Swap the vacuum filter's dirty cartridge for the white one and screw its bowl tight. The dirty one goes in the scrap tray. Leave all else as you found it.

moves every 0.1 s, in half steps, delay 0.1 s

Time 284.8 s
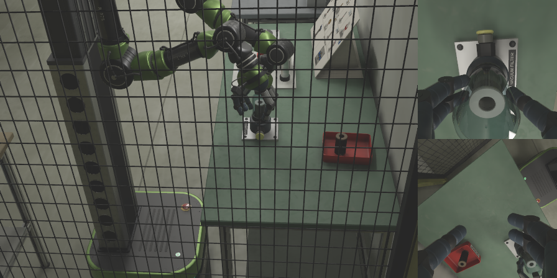C539 R518728565500600500418500558054t500464646i512535646m488535647e423700592 L528778643501600499406501535047t500533644i512469646m488469646e476685676

L500498500502652499500
L500498500502652499500
L500498500502652499500
L500498500502652499500
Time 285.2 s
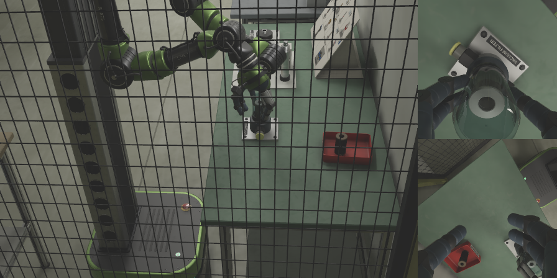C539 R518728565500600500418500558054t500464646i512535646m488535647e423700592 L528778643500600499461501592047t500533644i512469646m488469646e470687674

L499498498502652499500
L499498498501652497500
L499498498501650497500
L499498498501638497500
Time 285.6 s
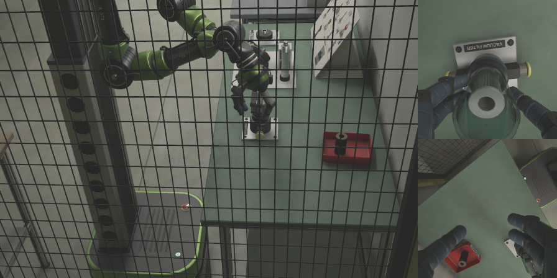C539 R518728565500600500418500558054t500464646i512535646m488535647e423700592 L528778643498600499541501591047t500533644i512470646m488469646e458693679

L499498498499618496500
L499498498499588496500
L499496498499562496500
L499498498499546498500
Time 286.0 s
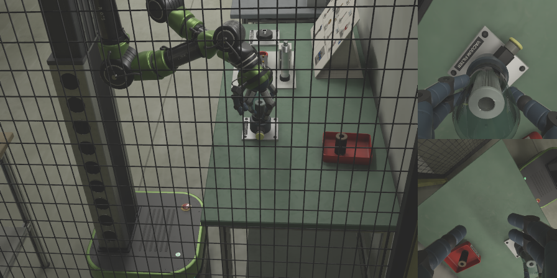C539 R518728565500600500418500558054t500464646i512535646m488535647e423700592 L528778643499600500589501546047t500533644i512469646m488469646e449697687

L499498498499538498500
L499498498499534498500
L499496498499532498500
L497496499499532498500
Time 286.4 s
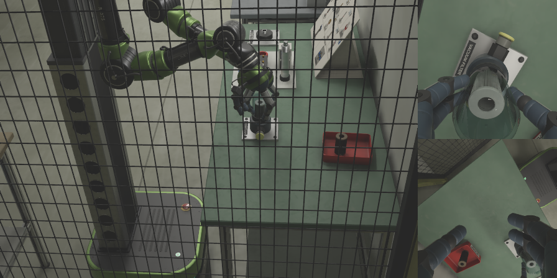C539 R518728565500600500418500558054t500464646i512535646m488535647e423700591 L528778643499600501597501524047t500533644i512469646m488469646e446698690

L497498499499532498500
L497498499499532498500
L497496499499532498500
L497496499499532498500
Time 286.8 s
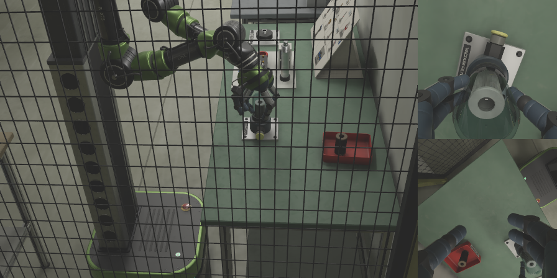C539 R518728565500600500418500558054t500464646i512534646m488535647e423700591 L528778643499600501600501507047t500533644i512469646m488469646e444699692

L497498499499532498500
L497498499499532498500
L497496499499532498500
L497496499499532498500
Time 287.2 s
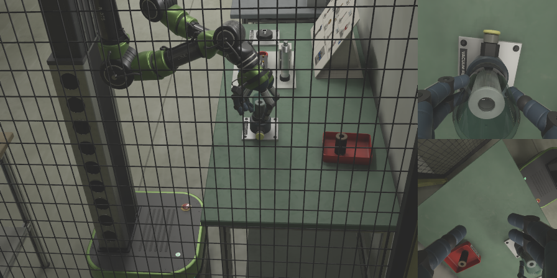C539 R518728565500600500418500558054t500464646i512535646m488535647e423700592 L528778643499600501599501489047t500533644i512469646m488469646e443699693

L497496499499530498500
L497496499499522498500
hold
hold
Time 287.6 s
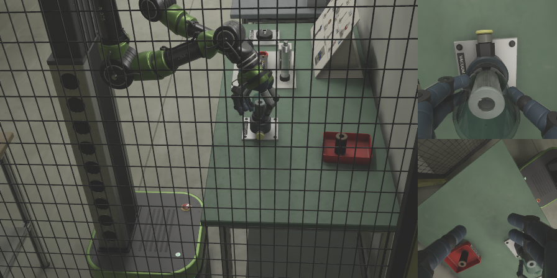C539 R518728565500600500418500558054t500464646i512535646m488535647e423700592 L528778643500600501596501473047t500533644i512469646m488469646e442699694

hold
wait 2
Lt500482496i500514497m500515497
Lt500501500i500501500m500501500
L497498499499498498500t500501500i500499500m500499500
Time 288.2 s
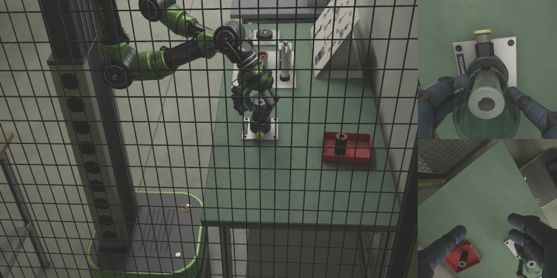C539 R518728565500600500418500558054t500464646i512535646m488535647e423700592 L528778643500600501596500471048t500534644i512469646m488468646e442699695

L497498499500494500500t500502500i500497500m500497500
L497498499500470500500t500502500i500497500m500497500
L497498499500440500500
L498500501500404500500
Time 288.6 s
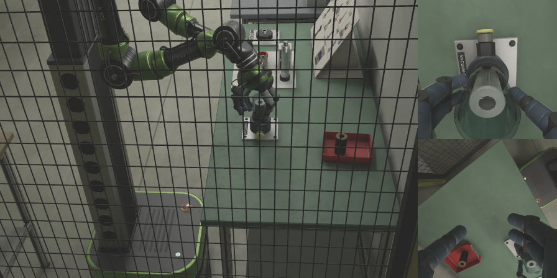C539 R518728565500600500418500558054t500464646i512535646m488535647e423700592 L528778643499600500598501479054t500537645i512466647m488465647e442699694

L500498500500378500500
L501498502501362497500
L503496501501356497500
L503496501502354496500
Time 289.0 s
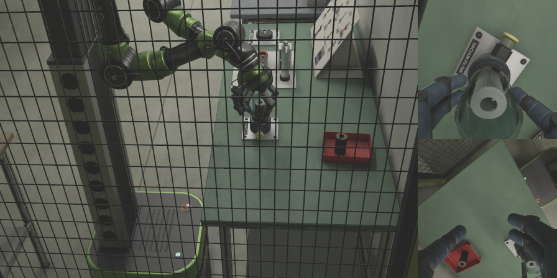C539 R518728565500600500419500558054t500464646i512535646m488535647e423700591 L527778643499600499591502541056t500538645i512465647m488465647e447698689

L503496501502352499500
L501496502503352501500
L499496503503354501500t500499500i500498500m500499500
L498496504503368501500
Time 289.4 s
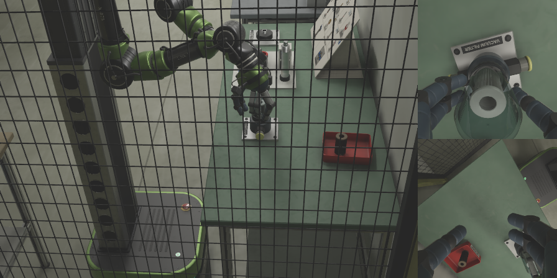C539 R518728565500600500418500558054t500464646i512535646m488535647e423700592 L528778642500600499534501594056t500538645i512465647m488465647e457694680

L497496502501388502500
L497496502501426502500t500500501m500499500
L497498502501460502500i500499500
L498498501
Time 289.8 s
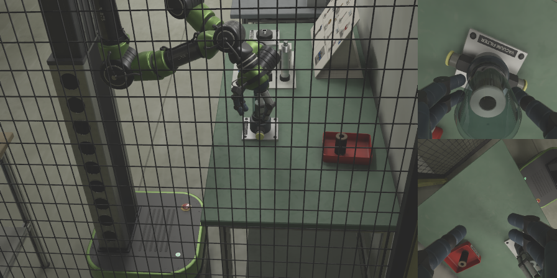C539 R518728565500600500418500558054t500464646i512535646m488535647e423700592 L528778643501600500477500597057t500538645i512464647m488464647e467688674

hold
L498498501498498501500
hold
hold
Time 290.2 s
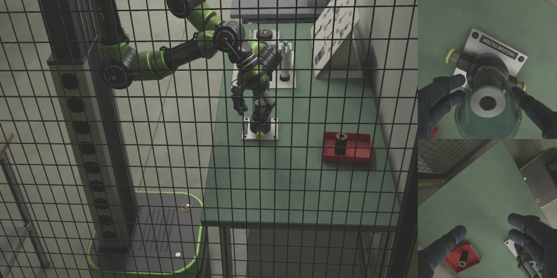C539 R518728565500600500418500558054t500464646i512535646m488535647e423700592 L528778643500600500473500596057t500538646i512463646m488464646e469687673

Lt500496500i500504500m500504500
L498498501500502500500t500495500i500505500m500505500
Lt500495500i500505500m500505500
L498498501500506500500t500501500i500505500m500505500
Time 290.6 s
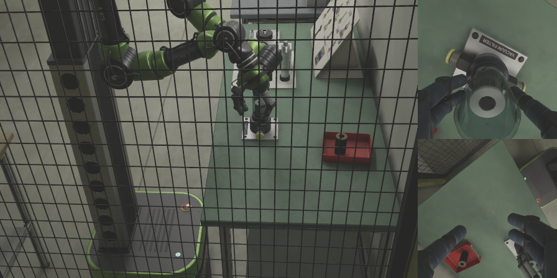C539 R518728565500600500418500558054t500464646i512535646m488535647e423700592 L528778643500600500473500596052t500535646i512467647m488467647e469687673

L500500500500526500500i500501500m500499500
L498500501500550500500t500486497i500509498m500509498
L498500501500578500500t500471491i500518495m500519495
L497498502500600500500t500462485i500526492m500527492
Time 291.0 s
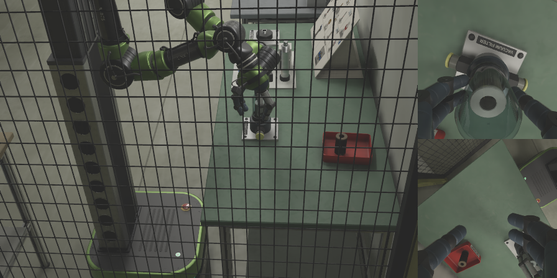C539 R518728565500600500418500558054t500464646i512535646m488535647e423700592 L528778643499600500489500599050t500535645i512469646m488468646e468688674

L498498501499614498500i500526492
L498498501499620498500i500527492m500528492
L497496499501622497500
L497496499501620497500
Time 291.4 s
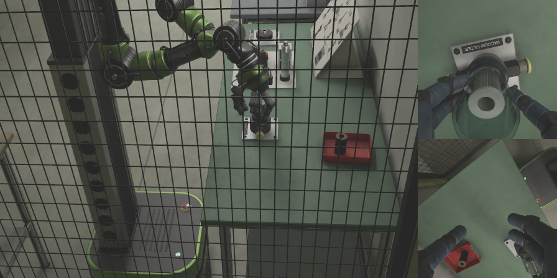C539 R518728565500600500418500558054t500464646i512534646m488535647e423700592 L528778643499600499547501588047t500533644i512469646m488469646e459693679

L497498499501610497500t500465487
L498498501500500500500
Li500529491m500524492
hold
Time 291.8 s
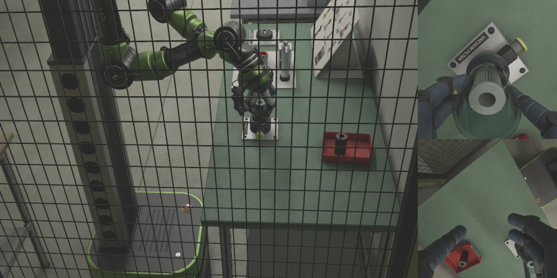C539 R518728565500600500419500558054t500464646i512535646m488535647e423700591 L529778642499600499574501567046t500533644i512468647m488472646e452696685

hold
hold
L497498502500500500500
hold
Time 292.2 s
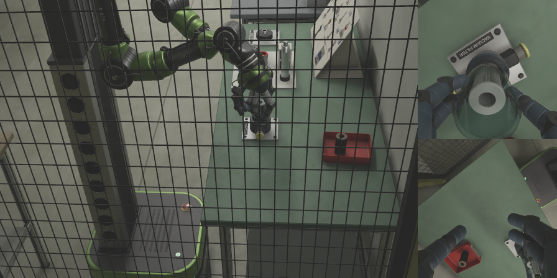C539 R518728565500600500419500558054t500464646i512535646m488535647e423700592 L529778642499600499567501574046t500532644i512468647m488471646e454695683

hold
hold
hold
L498498501500500500500
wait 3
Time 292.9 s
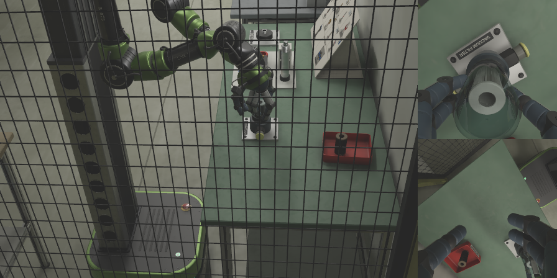C539 R518728565500600500418500558054t500464646i512535646m488535647e423700592 L529778642499600499568501574046t500532644i512468647m488472646e454695682

L494498506500496500500t500477493i500520495m500516495
L493500507500494500500t500494499i500505499m500504499
L491500508500494500500t500501500i500499500m500499500
Lt500502500i500498500m500498500
L493500507500496500500t500503500i500497500m500497500
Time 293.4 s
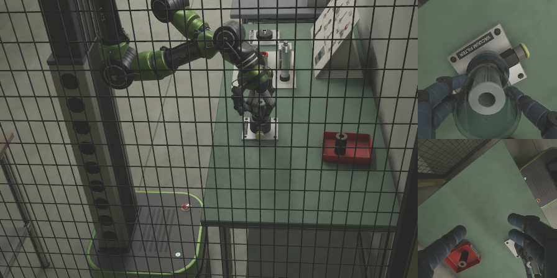C539 R518728565500600500419500558054t500464646i512535646m488535647e423700592 L529778642499600499567501575048t500534645i512467647m488470646e454695682

L494498506t500505500i500495500m500494500
L495490503t500514501i500488500m500483500
L497478502i500490500m500484500
L498460501t500507501m500490500
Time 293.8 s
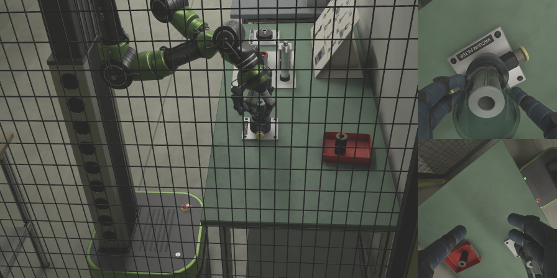C539 R518728565500600500418500558054t500464646i512534646m488535647e423700592 L528778643499600499565501576061t500540645i512461647m488463647e454695683

L500442500t500501500m500498500
L498426501
L498416504500502500500
L494412516
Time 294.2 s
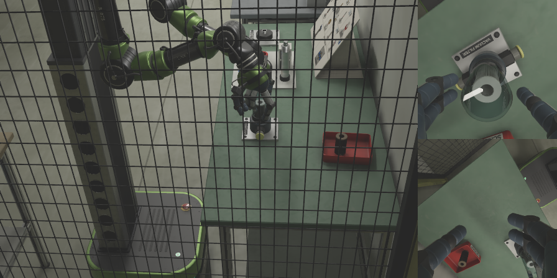C539 R518728565500600500418500558054t500464646i512535646m488535647e423700592 L528770643499600499565501576076t500547646i512455647m488453647e452696684

L490412536
L485422563
L478432587503500501500
L476442598
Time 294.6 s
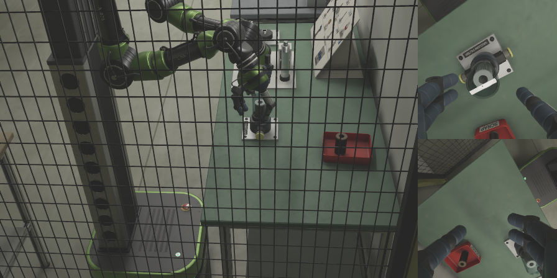C539 R518728565500600500418500558054t500464646i512535646m488535647e423700592 L527757647500600499566501575076t500547645i512454647m488454647e448698688

L476450598
L478460579502500499500
L484472559
L489482534
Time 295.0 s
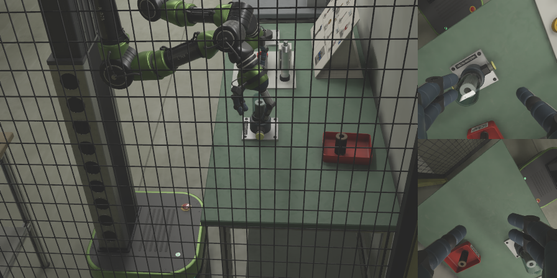C539 R518728565500600500418500558054t500464646i512535646m488535647e423700592 L524749662499600500566501575076t500547645i512454647m488454647e440700696

L495492518
hold
hold
hold
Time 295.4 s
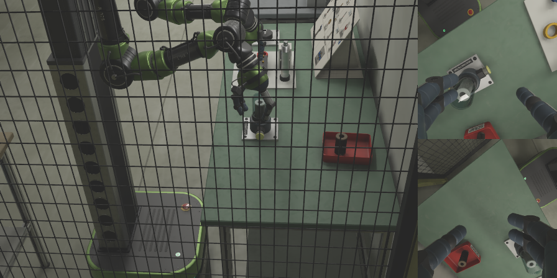C539 R518728565500600500418500558054t500464646i512535646m488535647e423700591 L523747666500600500566500575076t500547645i512454647m488454647e438700698

L499502488t500496500i500504500m500504500
L502506474500498500500t500495500m500505500
L509516448500496500500i500504500
L514524428500492500500t500492500i500506500m500506500
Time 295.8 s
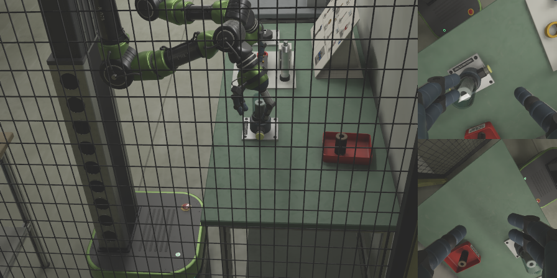C539 R518728565500600500418500558054t500464646i512535646m488535647e423700591 L523747664500600500566500575069t500543645i512457647m488457647e439700697

L518532408500492500500t500499500i500501500m500501500
L520538400500490500500
L516550412
L510560436499494498500
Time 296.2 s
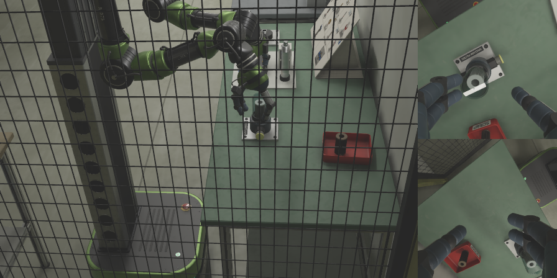C539 R518728565500600500418500558054t500464646i512535646m488535647e423700591 L526753650500600501562500578065t500541645i512460647m488459647e446698690

L504568463
L502570484
L499572496
L497572499
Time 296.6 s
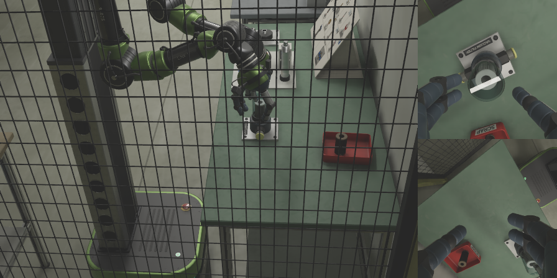C539 R518728565500600500418500558054t500464646i512535646m488535647e423700592 L527763643500600501560499580066t500542645i512459647m488459647e451696685

L497570502
L497564502
L498550501
L498536501
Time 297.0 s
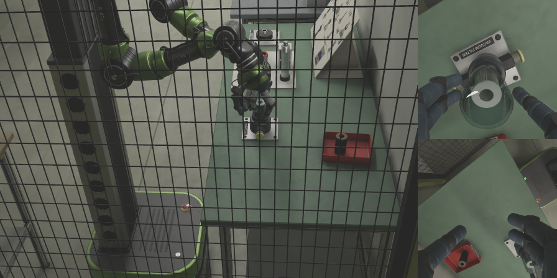C539 R518728565500600500418500558054t500464646i512535646m488535647e423700592 L527774643500600500560500580066t500542645i512459647m488459647e453696683

L498520501
hold
hold
L498500501
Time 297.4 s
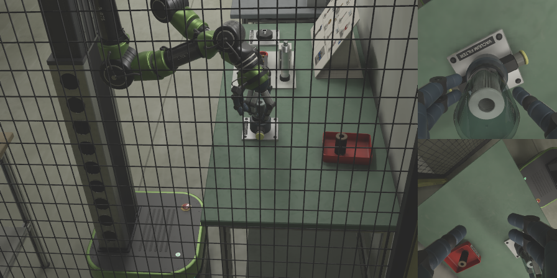C539 R518728565500600500418500558054t500464646i512535646m488535647e423700592 L527778643500600500560500580066t500542645i512459647m488459647e454695682

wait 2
Lt500495500i500505500m500505500
L500498500
Lt500495500i500505500m500505500
L500498500500502500500t500495500i500505500m500505500
Lt500495500i500505500m500505500
